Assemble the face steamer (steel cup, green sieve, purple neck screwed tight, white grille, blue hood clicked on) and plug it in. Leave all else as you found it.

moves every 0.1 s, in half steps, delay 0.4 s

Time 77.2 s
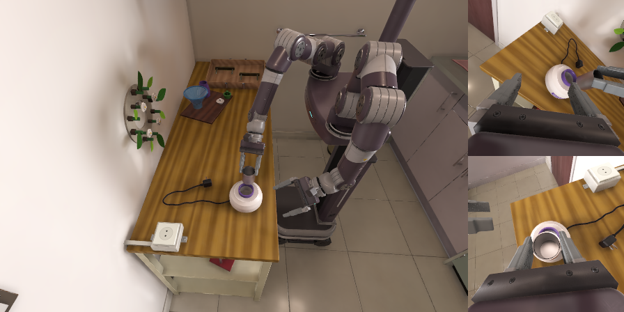C548 R511687391484571431403500522052e546587456 L537689360419559497472466590094e586587366

R494502475
R492506466
R492508466
R493512473
R496516484499500499500
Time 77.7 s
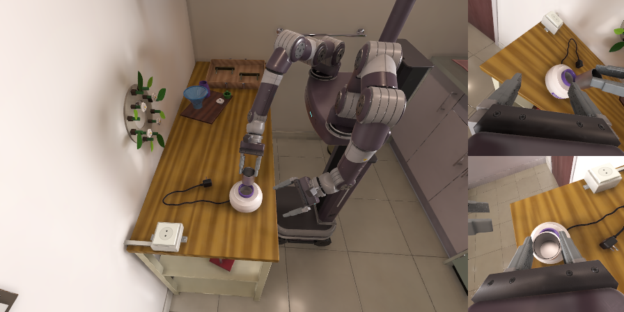C548 R510688388484571431402500522052e546589455 L537689360419559497472466590094e586587366

R499518496
R501514501
R503510503
hold
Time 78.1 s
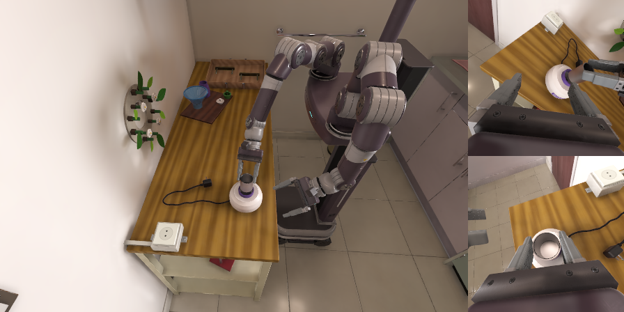C548 R508691382485571431402500522052e546595452 L537689360419559497472466590094e586587366

hold
hold
hold
hold
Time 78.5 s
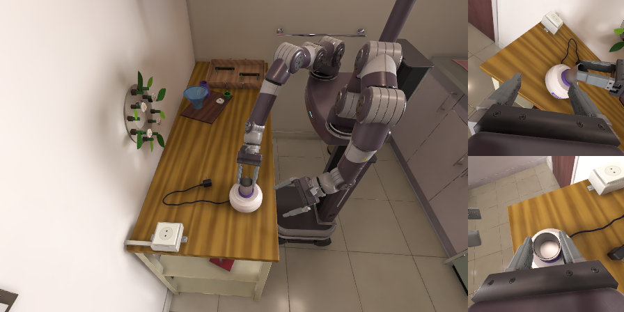C548 R508694382485571431402501522052e546597452 L537689360419559497472466590094e586587366

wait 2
R503504503
R503512503
R503522503
R501530504
R501532504
R501528501
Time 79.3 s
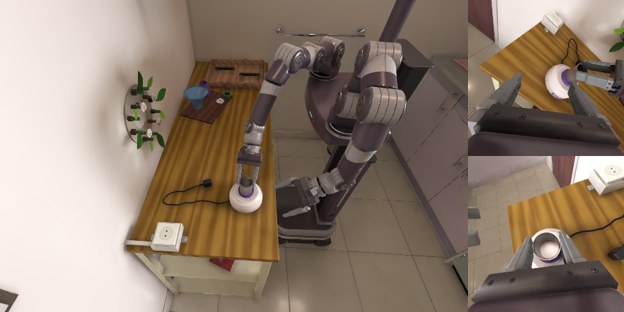C548 R508695382485571431402501522052e546598452 L537689360419559497472466590094e586587366

R501518501
R503510503500500500517
R503502503
hold
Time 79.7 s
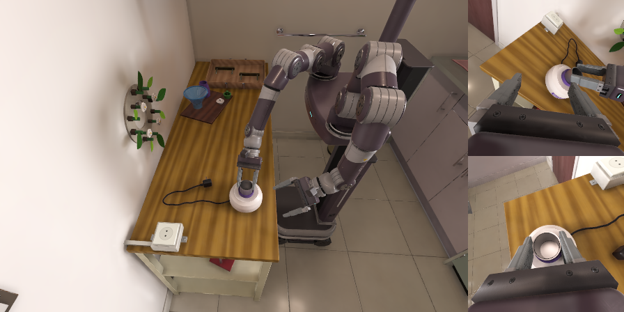C548 R508701382485571431402501522052e545604451 L537689360419559497472466590094e586587366

hold
hold
hold
R503492508
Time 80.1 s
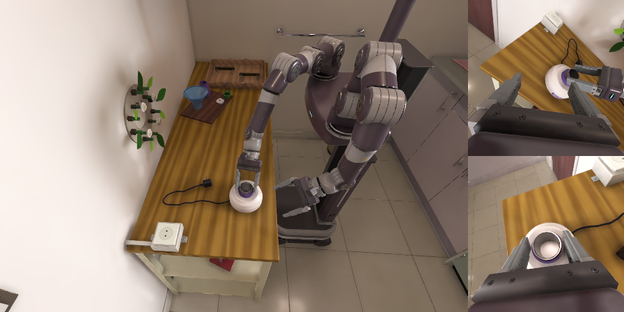C548 R508703382485571431402501522069e545605451 L537689360419559497472466590094e586587366

R506484517
R507474533500502500500
R507468549500506500465
R504470572500510500500
R501478589500516500500
R497488605500522500500
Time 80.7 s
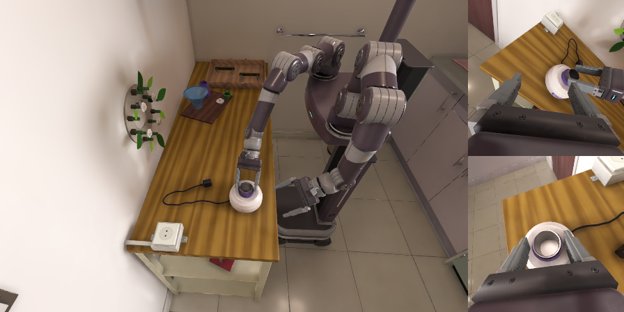C548 R509701385485571431403501523069e544601452 L537689360419559497472466590094e586587366

R494496613501526501500
R493500620501526501500
R491500619500528500500
R491500619500528500500
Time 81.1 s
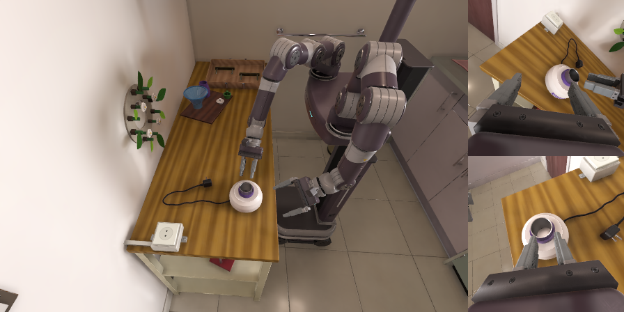C548 R509696400479571433405501531034e542591459 L537689360419559497472466590094e586587366

R493500620500528500500
R493500620500528500500
R493500620500528500500
R493500620503528500500
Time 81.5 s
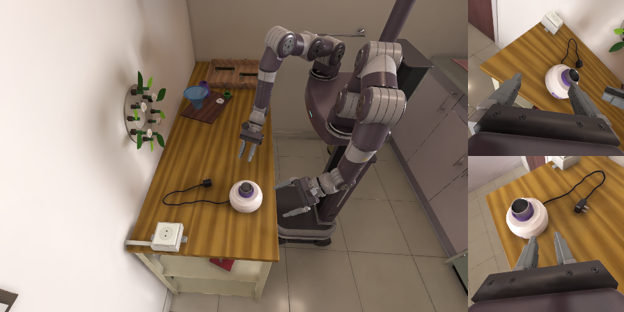C548 R507696424466571438413501549034e537587469 L537689360419559497472466590094e586587366

R491500622501528501500
R493500623500530500500
R494500622500530500500
R494500622500528500500
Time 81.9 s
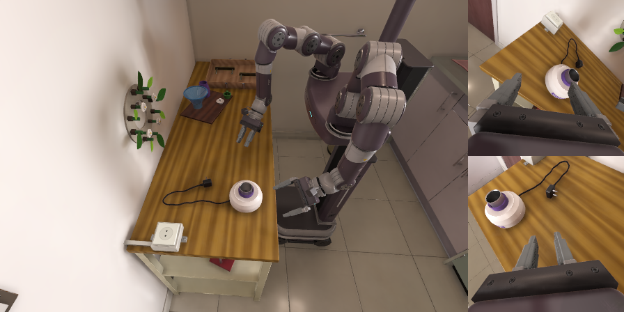C548 R505696448455571446424501565034e531586483 L537689360419559497472466590094e586587366

R493500623501528501500
R494500624501528501500
R494500622500528500500
R496500623500530500500
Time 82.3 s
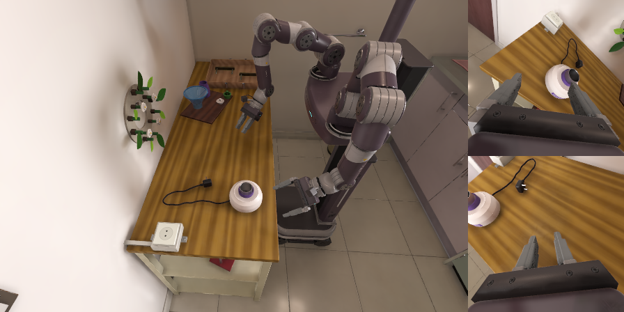C548 R503696472445571456438501578034e529587501 L537689360419559497472466590094e586587366

R494500624501530499500
R494500622503528500500
R494498622501528501500
R496500623500530500500
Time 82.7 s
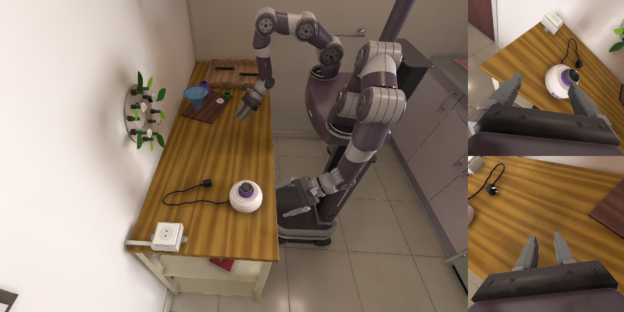C548 R501696500436570469457501590034e532587521 L537689360419559497472466590094e586587366

R496500623500530500500
R496498623503530500500
R496498623503528500500
R497498624500528500500
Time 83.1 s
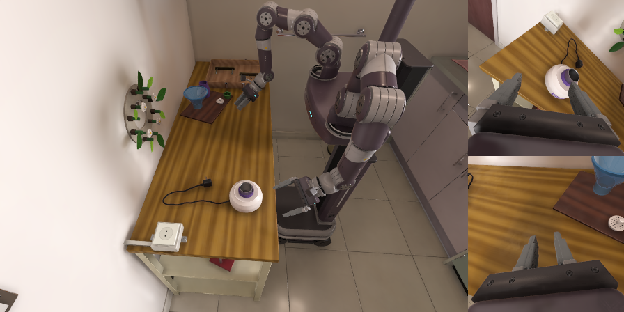C548 R500696522432570480473500596034e538587537 L537689360419559497472466590094e586587366

R496500623500528500500
R494502619501528501500
R491504607503526500500
R486510588501522499500
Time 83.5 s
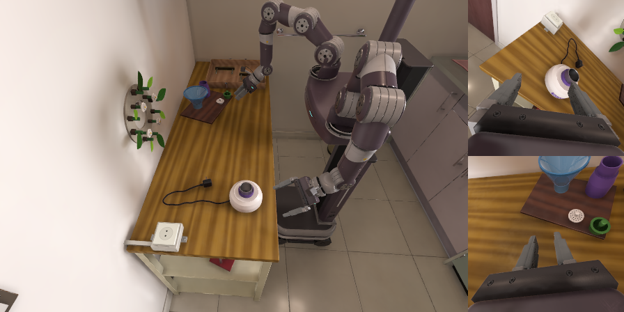C548 R499696546429571494492500600034e545587549 L537689360419559497472466590094e586587366

R482514564500516500500
R482516538
R486514517
R490506504503502500500
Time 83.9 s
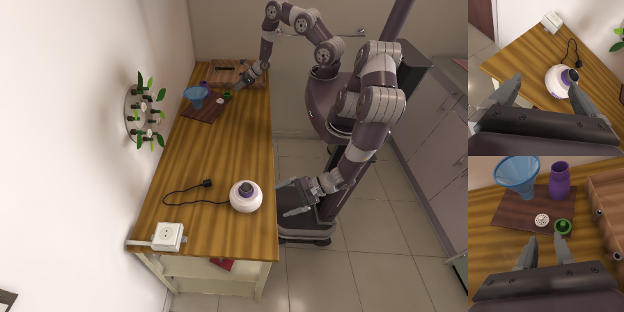C548 R497697569429570507510500599034e549590557 L537689360419559497472466590094e586587366

R497500500
hold
hold
hold
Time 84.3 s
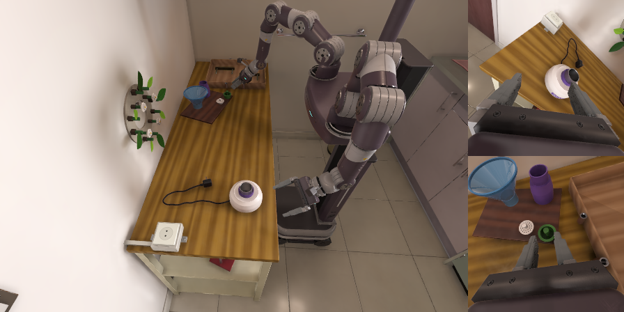C548 R493701576430571510515500599034e548594558 L537689360419559497472466590094e586587366

hold
hold
R500500497
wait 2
R501498501
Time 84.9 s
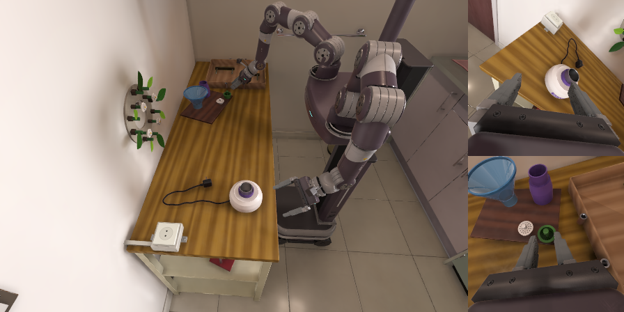C548 R493701576430570512516499599034e548594557 L537689360419559497472466590094e586587366

hold
R499500501
R494506500
R484514501
R475524503497500500500
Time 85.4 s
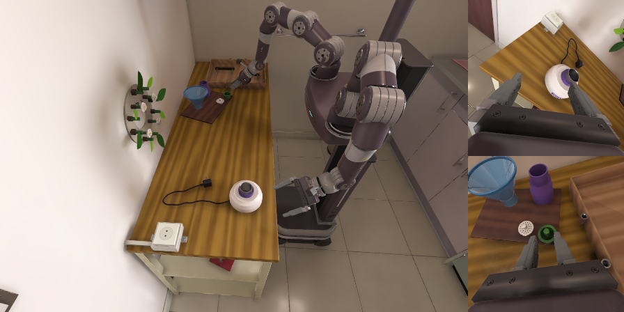C548 R493701576430570512516499599034e547594557 L537689360419559497472466590094e586587366

R469528506
R470528504
R476526504
R479522504
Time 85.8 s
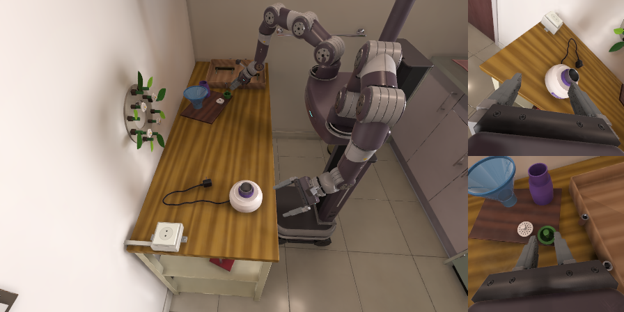C548 R489704576430571511516500599034e546598557 L537689360419559497472466590094e586587366

R484516501
R489510500
R494504500
hold
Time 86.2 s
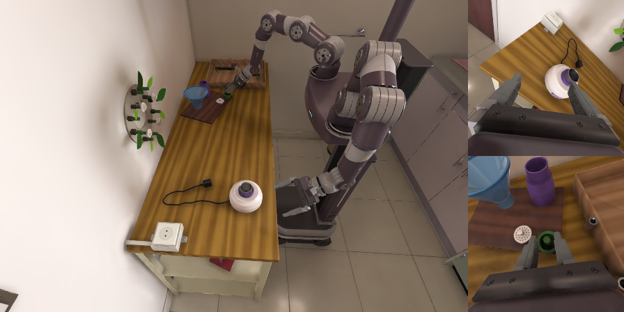C548 R483710578430571511516501599034e543605557 L537689360419559497472466590094e586587366

hold
R503498500500500500477
hold
hold
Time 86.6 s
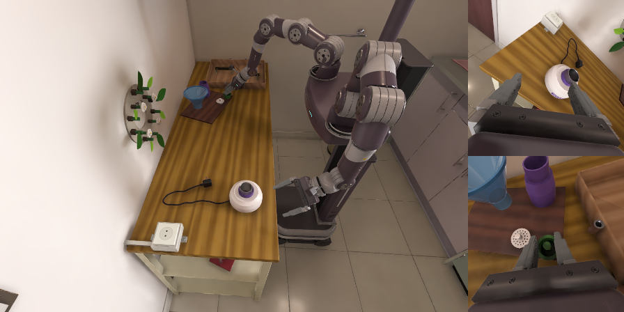C548 R481712578430571511516501599034e542607556 L537689360419559497472466590094e586587366

hold
R501498501500500500496
hold
hold
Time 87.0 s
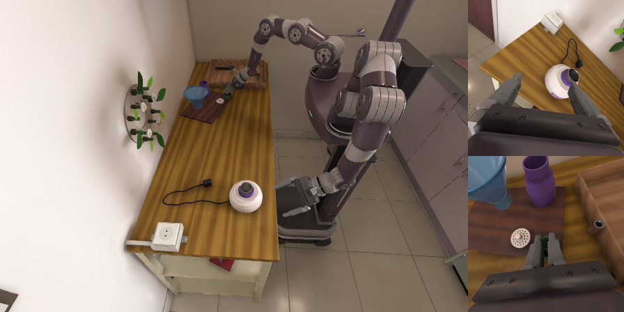C548 R481712578430571511516501599014e542607556 L537689360419559497472466590094e586587366

hold
R501490499
R503480497
R503464492500498500500
R504456479500494500500
R506456455500490500500
R509462432500484500500
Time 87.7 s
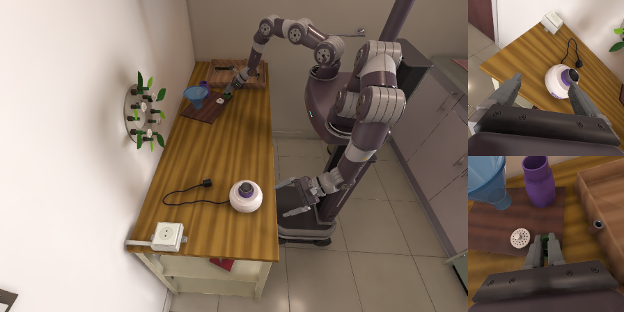C548 R481711578430571511516501599014e542605556 L537689360419559497472466590094e586587366

R510472408500478500500
R514484390500474500500
R516488383499472501500
R516490383497472500500
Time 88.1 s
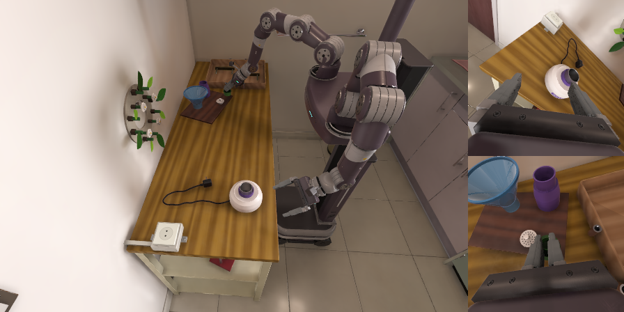C548 R482703571430571508511500599014e542596552 L537689360419559497472466590094e586587366

R516490380497472500500
R517490378500472500500
R518488380500472500500
R517488381497472500500
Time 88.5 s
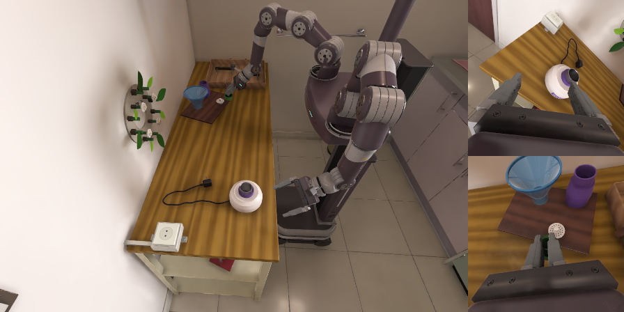C548 R485699547430571494491500600014e539591544 L537689360419559497472466590094e586587366

R517490381497472500500
R517490381499470501500
R517490381499470501500
R518490383499472499500
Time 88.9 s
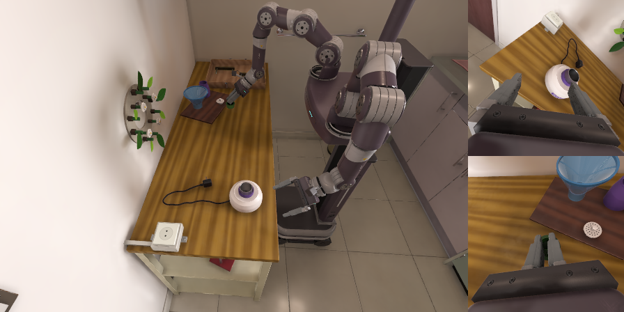C548 R489697525432571483475500597014e536587532 L537689360419559497472466590094e586587366

R520490381499472499500
R520488381499472501500
R520488381499472501500
R520488384499472501500
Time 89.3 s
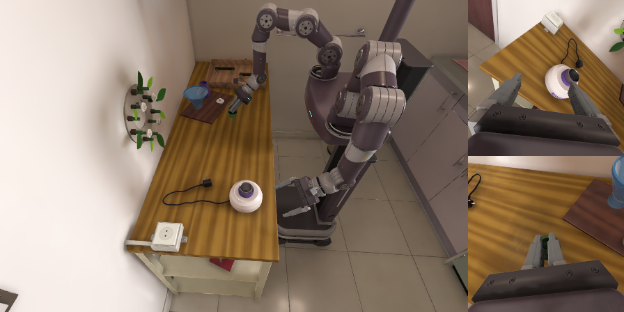C548 R492696501437571469456500590014e533585517 L537689360419559497472466590094e586587366

R520488384499472499500
R521490383499470499500
R520488384497472500500
R520488384499472501500
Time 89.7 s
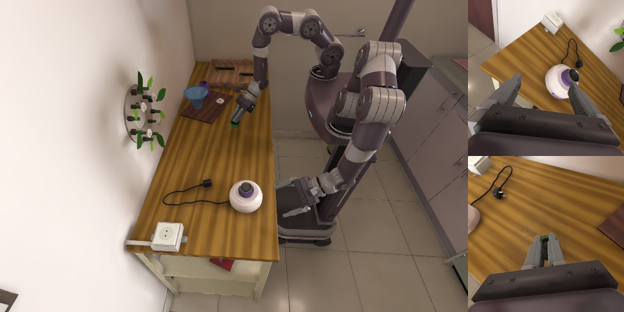C548 R496693477444571458440500580014e533583501 L537689360419559497472466590094e586587366

R520488384499472501500
R520488384500472500500
R521488385499472499500
R521488385499472499500
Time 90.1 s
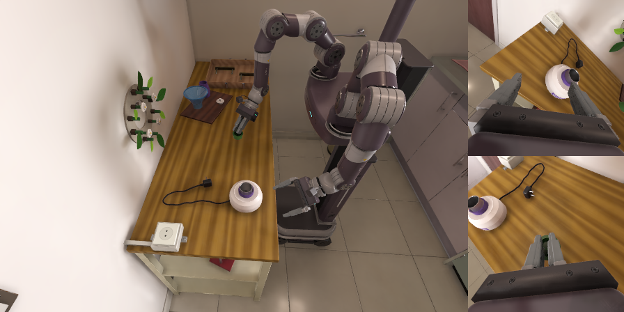C548 R500691453453571448426501567014e537582485 L537689360419559497472466590094e586587366

R521488385499472501500
R520488387499472501500
R518488388497472500500
R520490393499474499500
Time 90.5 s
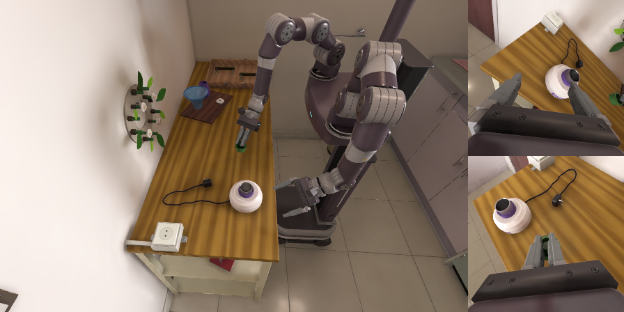C548 R504690429464571440414501551014e541582472 L537689360419559497472466590094e586587366

R518494405500478500500
R514500426499482501500
R510504453499488501500
R507504476499494501500
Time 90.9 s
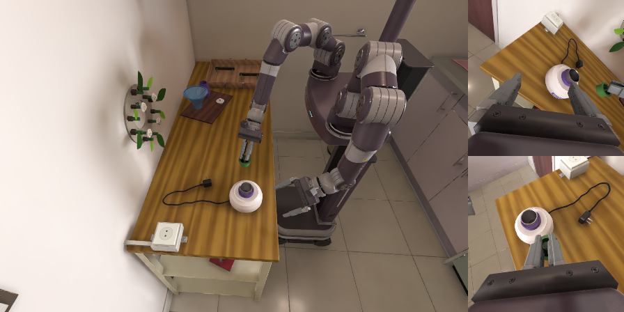C548 R508688406477571434406501534014e545585462 L537689360419559497472466590094e586587366

R503502492
R501500499500498500500
hold
hold
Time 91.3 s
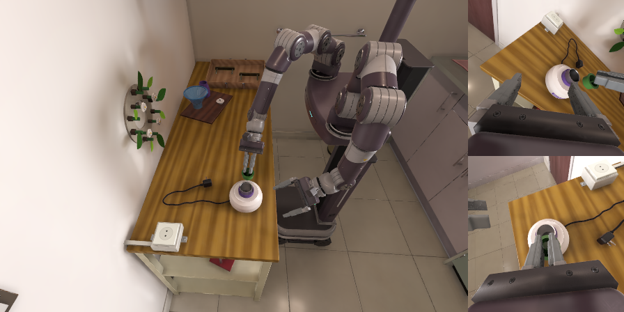C548 R510688392484571432403501523014e546588457 L537689360419559497472466590094e586587366

R500500494
R497500486
R494498475
R493498467
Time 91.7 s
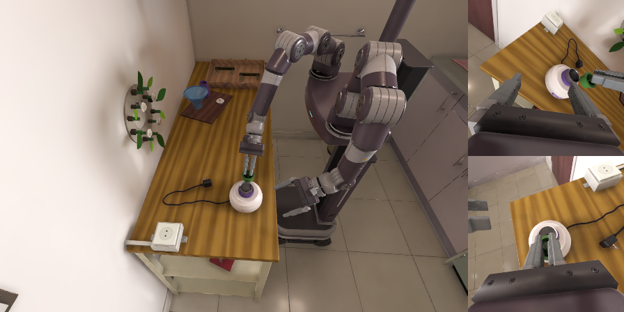C548 R510689391485571431402501522014e546589457 L537689360419559497472466590094e586587366

R494502466497500500500
R494508472
R497514483
R500516494
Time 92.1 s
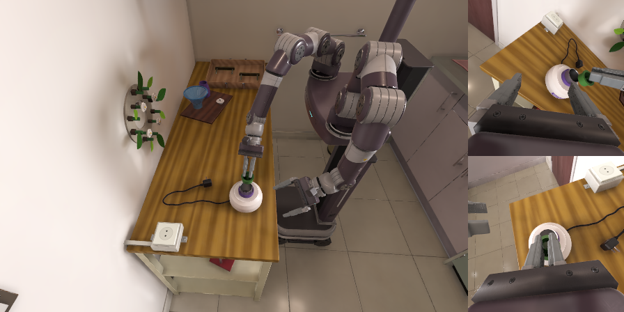C548 R509689387485571431402501522014e547591454 L537689360419559497472466590094e586587366

R501514501
R503510503
hold
hold
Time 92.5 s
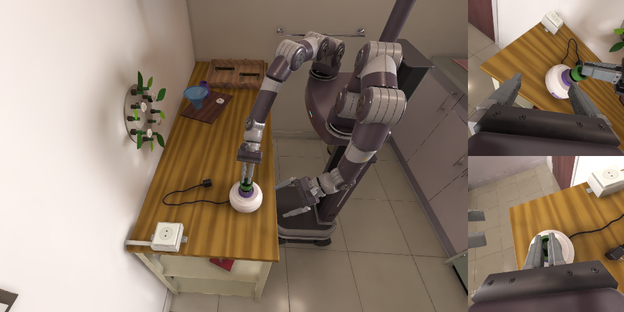C548 R508691382485571431402501522014e546596452 L537689360419559497472466590094e586587366

hold
hold
hold
R501496504
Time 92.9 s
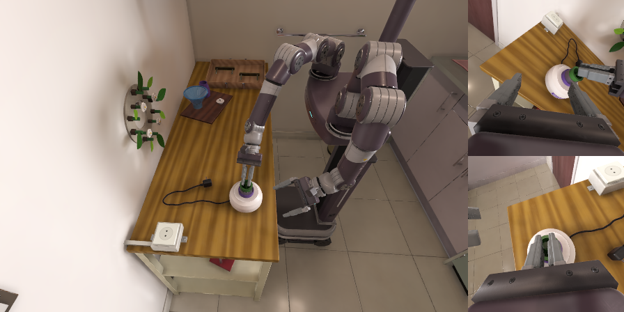C548 R508694382485570431402501522014e546597452 L537689360419559497472466590094e586587366

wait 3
R504504501
R504508501
R501514501
R501514501
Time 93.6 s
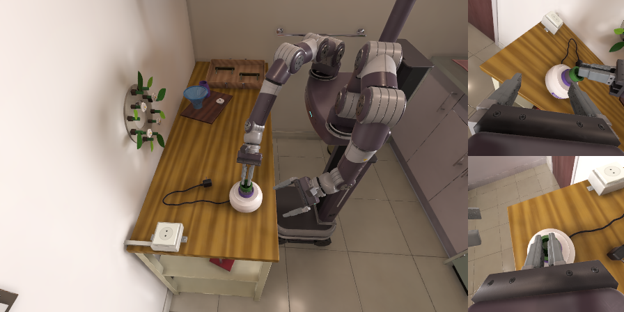C548 R508693382485570431402501522014e546597452 L537689360419559497472466590094e586587366

R501512501
R503508503500500500520
hold
hold
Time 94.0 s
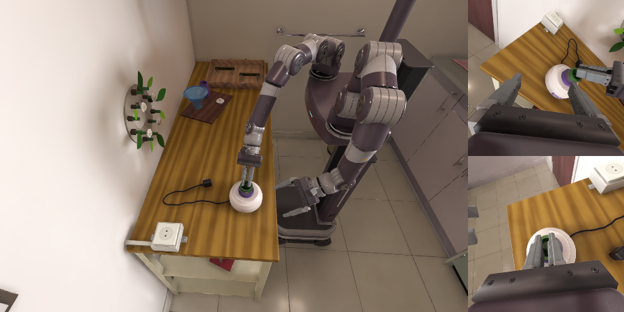C548 R508696382485570431402501522014e546600452 L537689360419559497472466590094e586587366

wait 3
R503492508
R504484516
R506476531500502500500
R503470548500506500535
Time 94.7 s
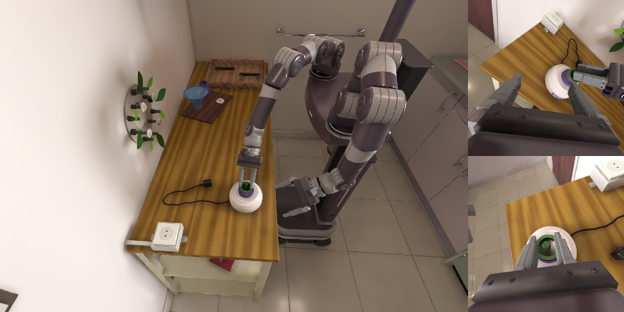C548 R508697382485571431402501522034e546601452 L537689360419559497472466590094e586587366

R496470569500512500500
R489474588500516500500
R482486600500522500500
R473494609500526503500
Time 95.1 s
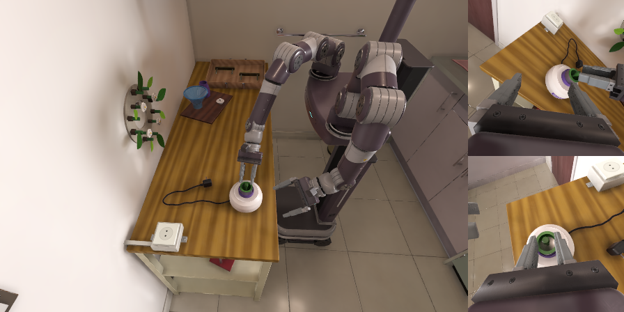C548 R508692390483570431403501525064e546595455 L537689360419559497472466590094e586587366

R472498613500530503500
R470498615501530501500
R470498615500530500500
R469498616499530501500
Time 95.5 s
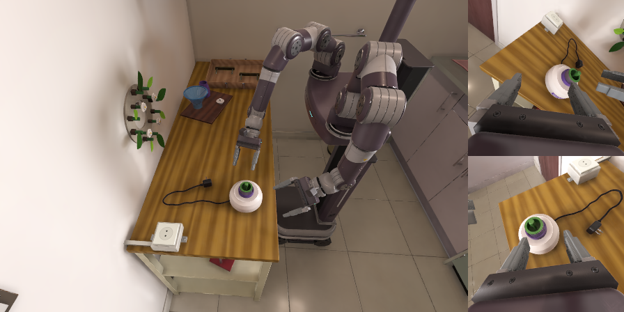C548 R505690407473570434407500538069e544587464 L537689360419559497472466590094e586587366

R469498616500530503500
R469496616501530501500
R470496617501532501500
R470498617500532503500
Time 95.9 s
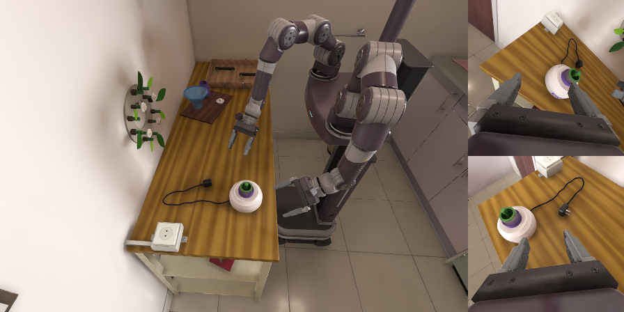C548 R498689430459569441417500556069e540584475 L537689360419559497472466590094e586587366

R470498617500530503500
R470498617499530501500
R470496617499532501500
R472496619501532501500
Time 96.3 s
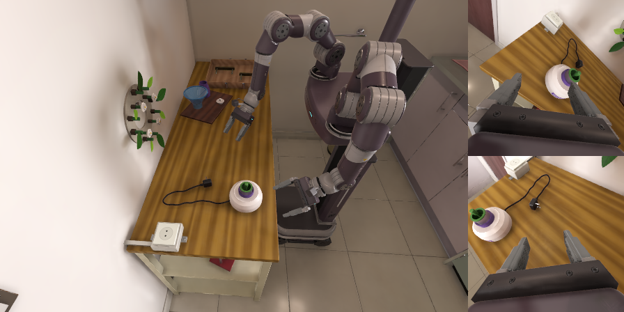C548 R491689454447569451431499573069e538582488 L537689360419559497472466590094e586587366

R473496617501530501500
R472496619500530503500
R472498619500530503500
R472498619501532501500
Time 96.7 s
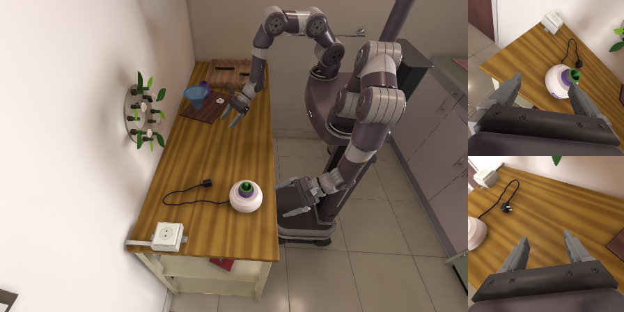C548 R484688480436568465451499587069e536582501 L537689360419559497472466590094e586587366

R473496617501532501500
R473496617500532503500
R473496620500532503500
R475496619500530503500
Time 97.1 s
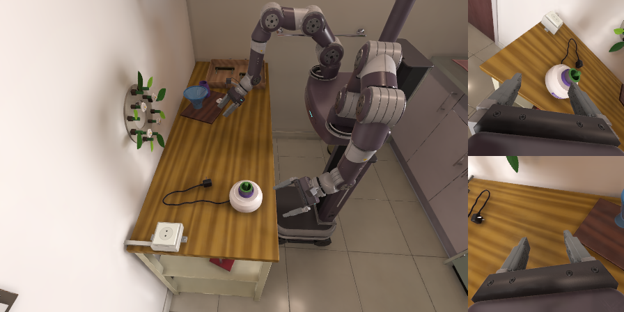C548 R478688501430567477467499594069e536582514 L537689360419559497472466590094e586587366

R476496620501530501500
R473494620501532501500
R475496619499532501500
R475496619500532503500
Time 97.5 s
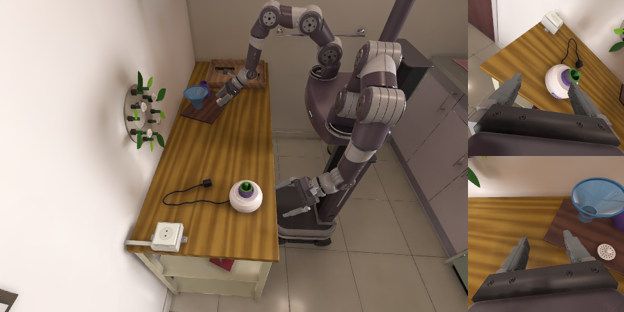C548 R473688525425566492488499599069e537584525 L537689360419559497472466590094e586587366

R477496619500532503500
R477496619501530501500
R475498613501530501500
R473500606500528503500
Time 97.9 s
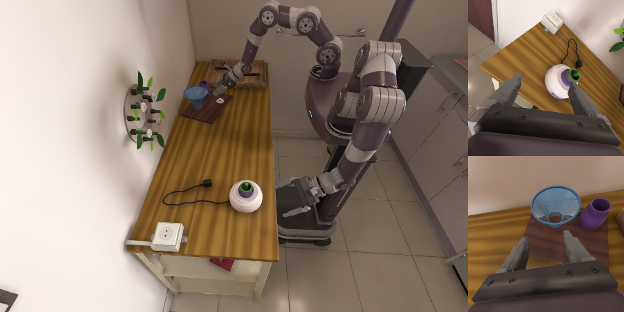C548 R467687549425565508509499600069e538587534 L537689360419559497472466590094e586587366

R475506585500522503500
R473512564500516500500
R479512538
R486510520501504501500
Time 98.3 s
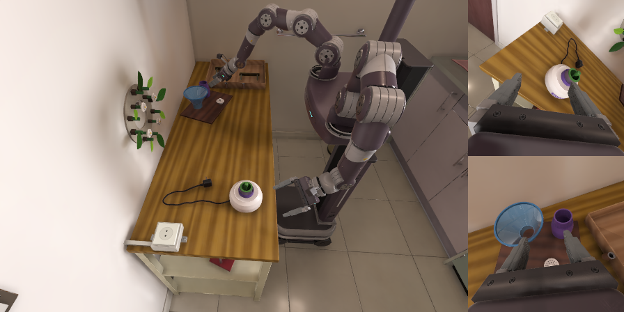C548 R460688574427564524531500595069e538593541 L537689360419559497472466590094e586587366

R493504507
hold
hold
hold
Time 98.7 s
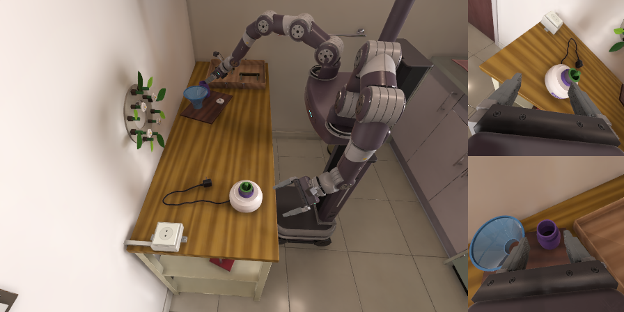C548 R456690581429564527536500593069e536600544 L537689360419559497472466590094e586587366

hold
hold
R501500499
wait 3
R496504501
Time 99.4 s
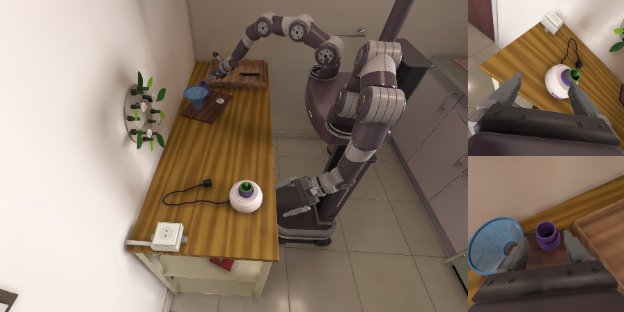C548 R455691581428564528536500593069e536601544 L537689360419559497472466590094e586587366

R487510504
R477520508
R470526513499500499500
R470528513
R473524513
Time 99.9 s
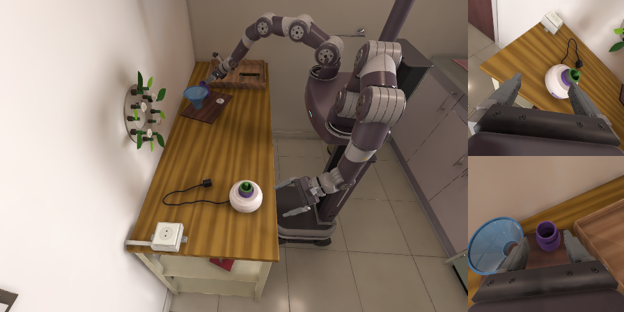C548 R454692581428564528536500593069e535603544 L537689360419559497472466590094e586587366

R477520511
R480518508
R484512507
R490508504
